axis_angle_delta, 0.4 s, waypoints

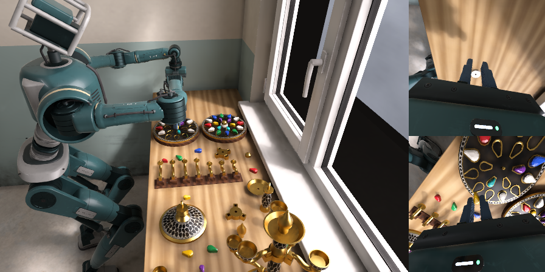R 439 -19 792, -1 0 -100, 66 75 0, 14. L 554 364 783, 1 -1 -100, 94 -35 1, 21. Base. Camera 158 -1090 1505, 30 76 -57, 93 -36 0

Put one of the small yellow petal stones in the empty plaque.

right position: 4.2 6.8 -1.8; rotation: 0.02 -0.05 1.00 11.9; gripper: 0.8
left position: 0.0 0.0 0.0
base: 0.0 0.0 0.0
